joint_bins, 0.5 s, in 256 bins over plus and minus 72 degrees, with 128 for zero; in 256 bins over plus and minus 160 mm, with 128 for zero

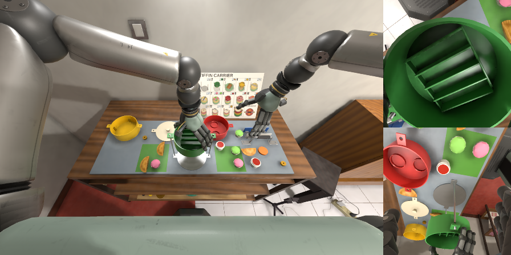R joints 125 56 -124 108 -62 32 -50, 504 -242 278, -4 38 -92, -97 -25 -7, 126, tips 0 -75 145, 23 74 147, 0 74 147, -23 74 147. L joints 115 11 -114 107 -63 19 61, 456 -4 218, -3 -4 -100, 57 82 -5, 126, tips 0 91 134, 23 -82 142, 0 -85 140, -23 -81 142. Torso joints 801. Base. Head 0 52. Camera 131 -2 700, 61 0 -79, 0 -100 0

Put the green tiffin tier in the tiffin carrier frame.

128 128 128 128 128 128 128 255 128 128 128 128 128 128 128 128 128 128 128 128 121 126 123 126 132 120 127 255 128 128 128 128 128 128 128 129 128 128 126 127 129 128 128 128 128 128
